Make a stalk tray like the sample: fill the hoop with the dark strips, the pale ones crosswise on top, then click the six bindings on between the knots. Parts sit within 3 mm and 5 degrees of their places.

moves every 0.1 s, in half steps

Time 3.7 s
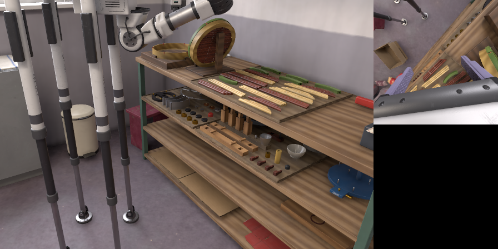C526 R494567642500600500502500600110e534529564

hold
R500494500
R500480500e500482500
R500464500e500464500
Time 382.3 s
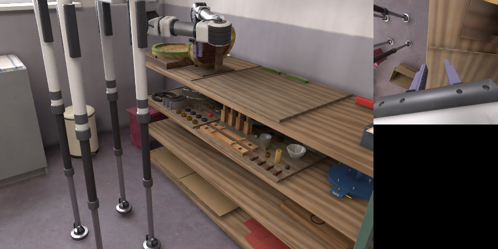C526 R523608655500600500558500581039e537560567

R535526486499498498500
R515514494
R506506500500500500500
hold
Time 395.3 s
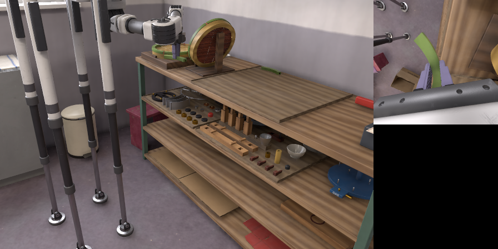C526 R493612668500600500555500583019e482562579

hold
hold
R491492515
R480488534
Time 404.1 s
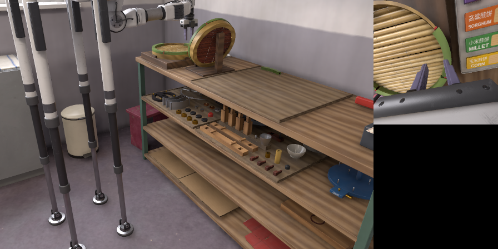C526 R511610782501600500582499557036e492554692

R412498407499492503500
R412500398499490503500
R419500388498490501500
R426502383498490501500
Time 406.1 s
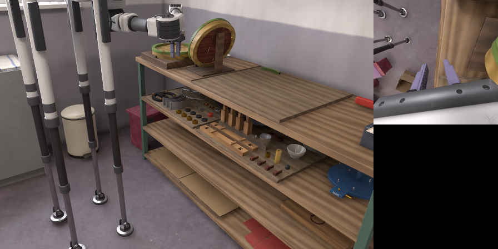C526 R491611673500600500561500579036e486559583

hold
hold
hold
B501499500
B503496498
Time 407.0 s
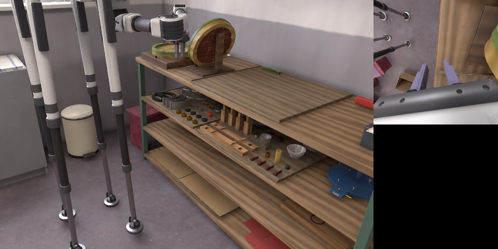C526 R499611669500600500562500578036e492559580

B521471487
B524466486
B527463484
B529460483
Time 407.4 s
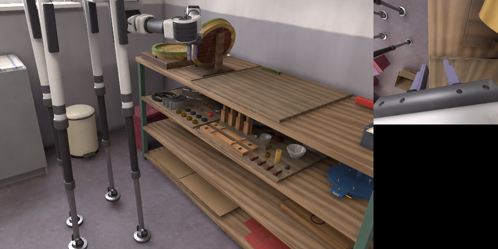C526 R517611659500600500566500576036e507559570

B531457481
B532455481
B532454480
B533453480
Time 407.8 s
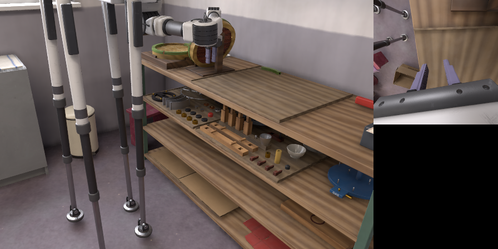C526 R537611647500600500569500572036e526559557

B533453479
B533454480
B531456481
B530458482
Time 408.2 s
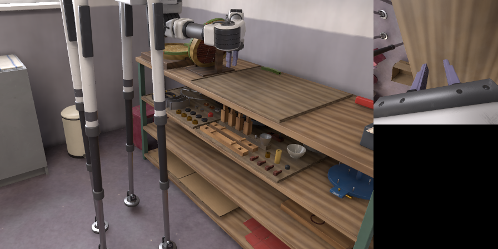C526 R565611629500600500573500568036e545559541

B528461483
B526464484
B523468486
B520473488
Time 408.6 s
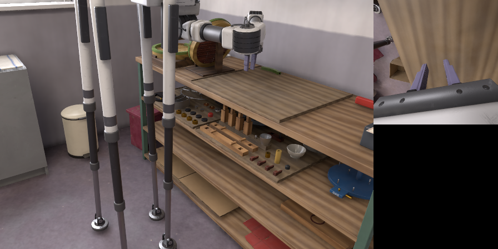C526 R583611614500600500576500564036e559559528

B516478490
B513483492
B509488495
B505493497
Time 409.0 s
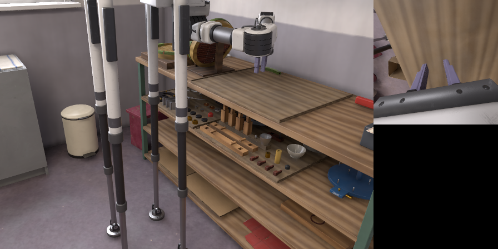C526 R592611607500600500578500563036e566559522

hold
hold
hold
hold
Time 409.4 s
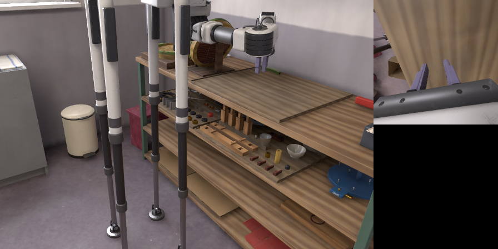C526 R593611606500600500578500562036e567559521

hold
hold
hold
R505492517
R514486540
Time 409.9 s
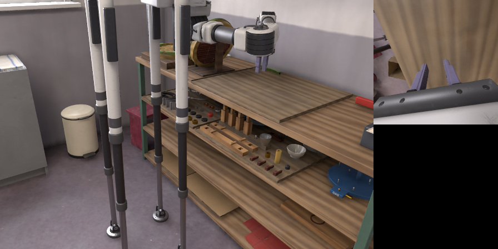C526 R594610608500600500578500562036e568558522

R527488576
R536496602
R539500620
R541500626
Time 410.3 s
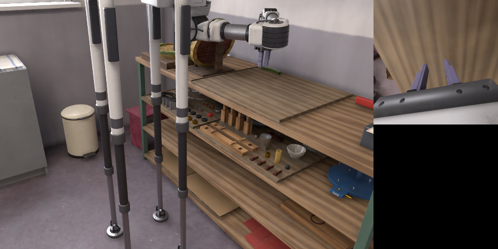C526 R601609629500600499578501562036e584556538

R542500628
R544500627502500499500
R544500627
R544498629
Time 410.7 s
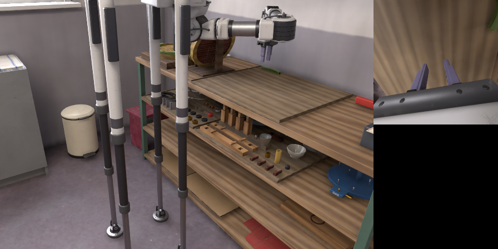C526 R610609655499600500578501562036e598554563

R544500629e534506624
R544500629
R544506627
R544510627
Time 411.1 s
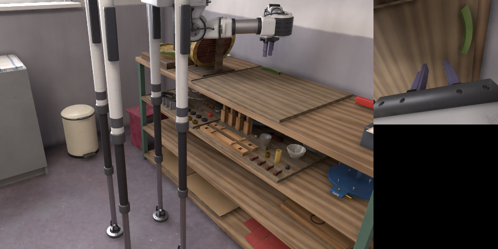C526 R618610680499600499578501562036e603555589

R544526623
R541540615
R532558588
R522568558
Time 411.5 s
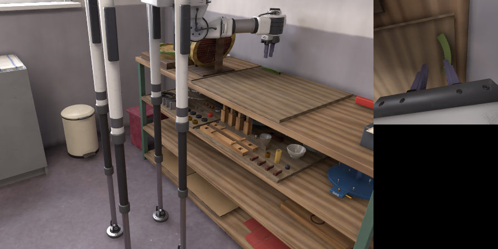C526 R625619701499600499578501562036e601558614

R514560529
R506544510
R503522501
hold
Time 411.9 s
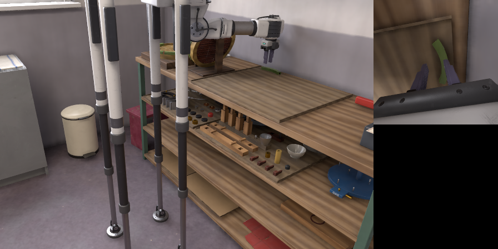C526 R626627704500600499578501563036e600563618

hold
hold
R515502494502504499500
R530504488502510499500
R535504486502512499500
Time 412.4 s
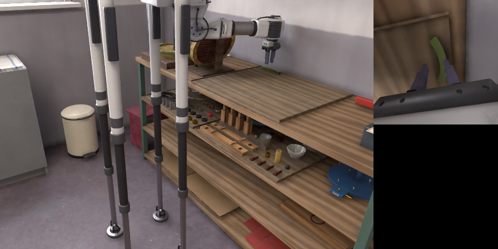C526 R628627703500600500579500561036e600563617

R526502489500510500500
R515500494
R506500498500502500500
hold
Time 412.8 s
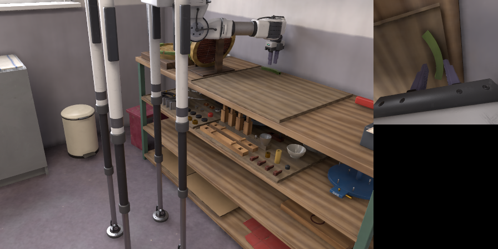C526 R633627701500600500582500557036e600563617

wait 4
R498500501
hold
hold
hold
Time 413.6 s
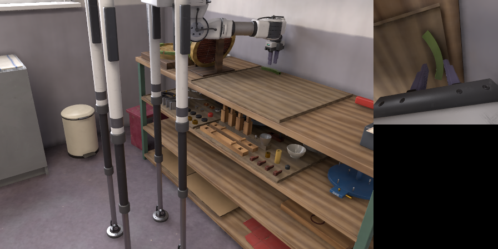C526 R633627701500600501583500556036e600563617

R507514506
R512528513498498501500
R509540511
R502540506
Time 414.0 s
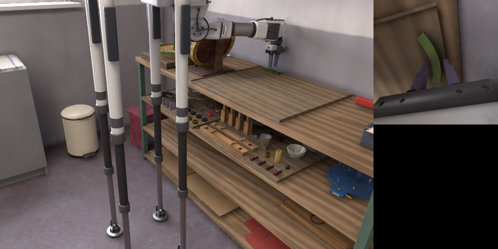C526 R634633703500600499582501557036e599565621

R500534500
R500524500
R500514500
hold
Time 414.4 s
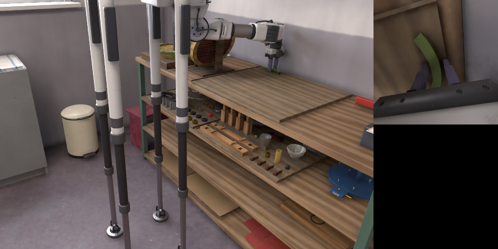C526 R634638703500600500582500557036e599568621

hold
R500500500500500500474
hold
hold
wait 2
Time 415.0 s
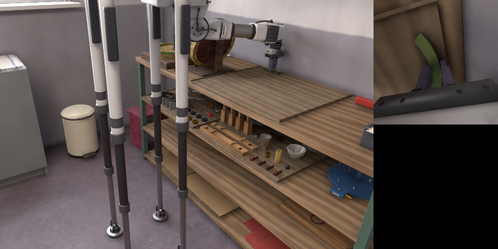C526 R634638703500600500582500557019e599568621

hold
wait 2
R500486500
R500472500502500499500
R494452496
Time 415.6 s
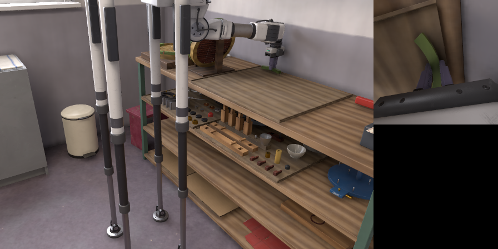C526 R634636703500600500582500557019e599567620

R485440489
R473430476
R464428465498500501500
R467430457
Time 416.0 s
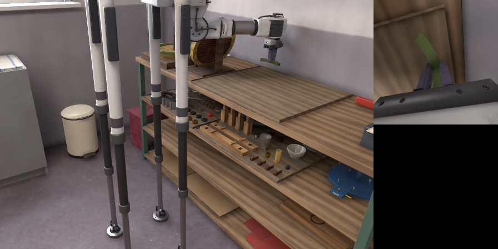C526 R629622698501600501582499557019e602560613

R474434448
R473448423
R466464395
R461480380
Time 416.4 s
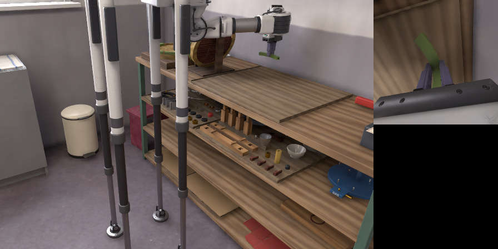C526 R623611684501600500582499557019e603554596

R460490376
R460498376
R460502376e474510374
R459502374
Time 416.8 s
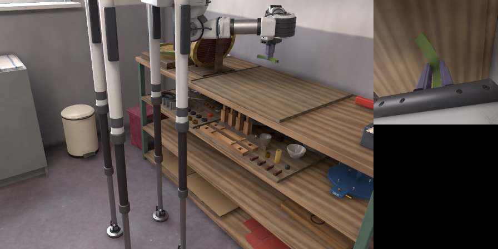C526 R615609659501600501582499557019e600554570

R459502374
R459502374
R460502376
R460502376
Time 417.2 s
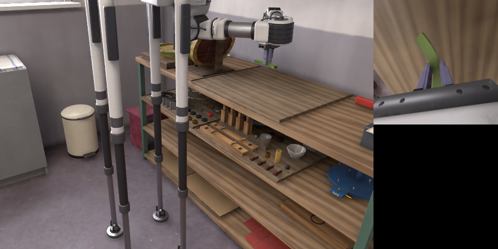C526 R608610637501600501582499557019e590555546

R460500376
R458500377
R459502380
R466504395
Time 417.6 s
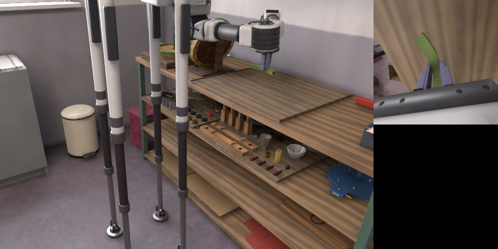C526 R598610609501600501582499557019e571556524

R473504414
R482508440e439516462
R489512463e460512476
R495510483e484510492
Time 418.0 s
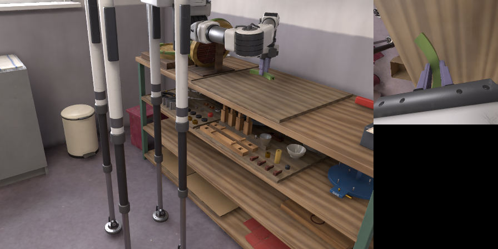C526 R594611596500600501582499557019e557558514

Re496504500
hold
hold
hold
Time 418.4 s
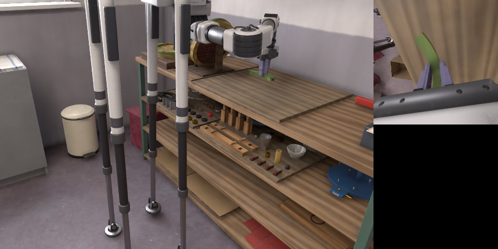C526 R594612595500600500582500557019e556559514

B499501501
B497505502
B494510504
B490515506
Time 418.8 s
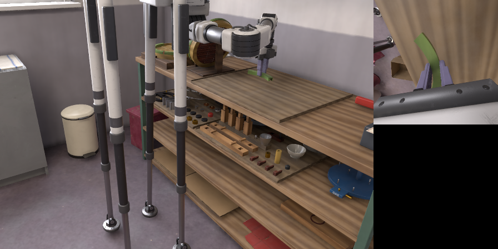C526 R592612597500600500582500558019e555559516

B487520509
B483525511
B481530513
B478534515
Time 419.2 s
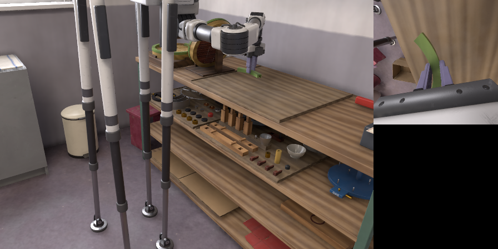C526 R579612609500600500580500560019e546559524

B476537516
B473539517
B472542518
B470544520
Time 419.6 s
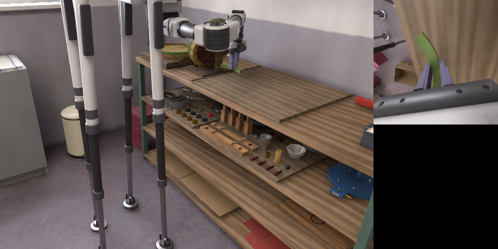C526 R560612625500600500577500564019e532559538

B470545520
B469545520
B470545520
B470545520
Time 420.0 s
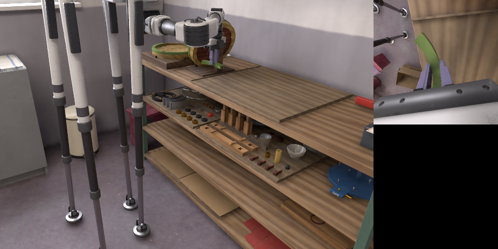C526 R538612642500600500573500569019e515559554

B471544520
B472542519
B474539517
B476535515
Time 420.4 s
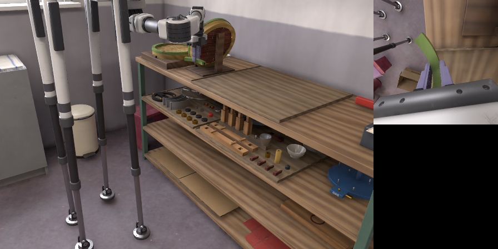C526 R517612656500600500569500572019e498559568

B479532514
B482528513
B485524511
B487519508
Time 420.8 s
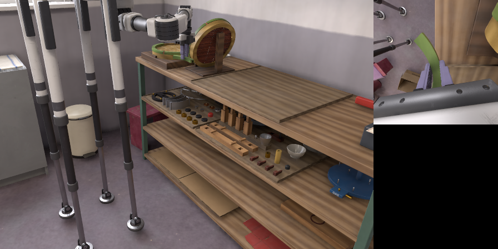C526 R502612665500600500567500575019e486559577

B491514506
B494509504
hold
hold
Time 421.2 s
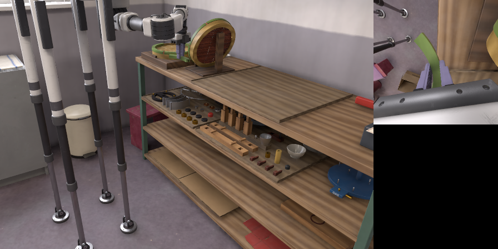C526 R498612668500600500566500575019e481559579

hold
hold
hold
R486492514
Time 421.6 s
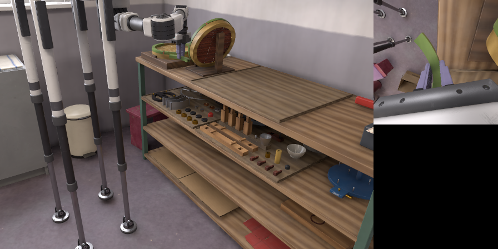C526 R498612668500600500566500575019e482559579

R468486533500498500500
R443488562500494500500
R427494586500490500500
R420498604500482500500
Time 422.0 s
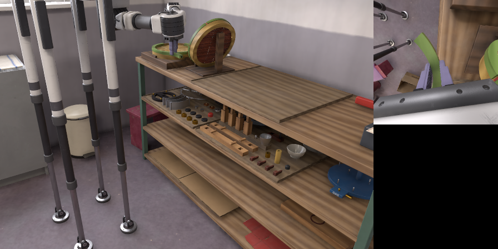C526 R489610679500600500563500577019e491556589

R421500613500476500500
R428502618500474500500e581496655
R435500622500474500500
R444500627501472502500
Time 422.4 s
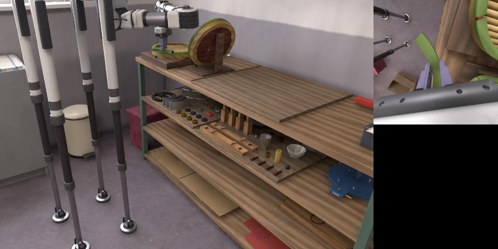C526 R472610706500600499547500588019e507554620

R453498632503472501500
R465500636503472501500
R476500637502474499500
R488500639502474499500
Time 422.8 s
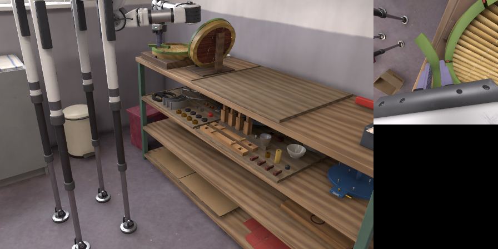C526 R466610733500600499529501596019e511553652

R499498641502472499500
R512498640503472501500
R522498638503472501500
R533500638502474499500
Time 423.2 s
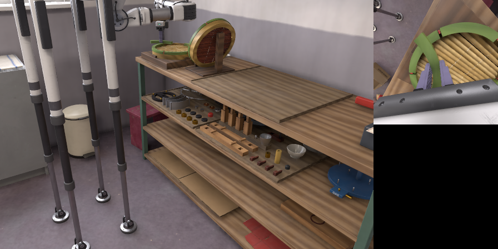C526 R468609761499600499510501600019e506553677

R541500637502474499500
R550500633502476499500
R558502625504478498500
R558510610504484498500
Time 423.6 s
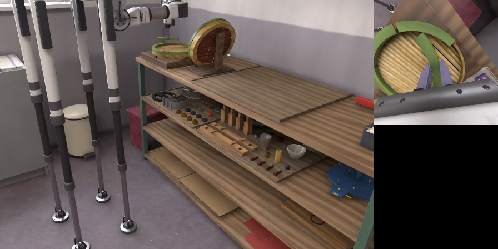C526 R477610787499600499494500600019e495553697

R552518589
R535528555
R521530524
R513522505
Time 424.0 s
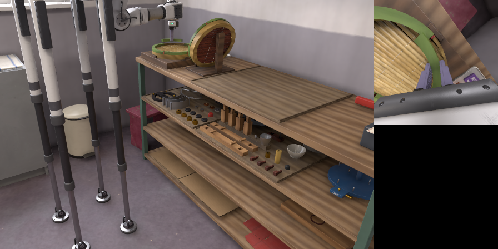C526 R483615797500600500492500600019e488556707

hold
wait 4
R502500499
hold
R502500499
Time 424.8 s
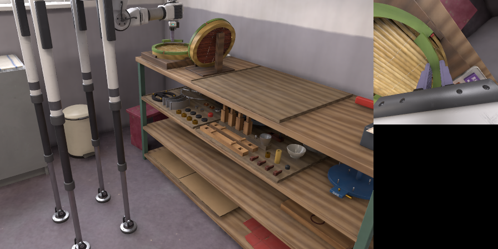C526 R483616797500600500492500600019e488556707

hold
hold
R507502517
R512504534
R510508535
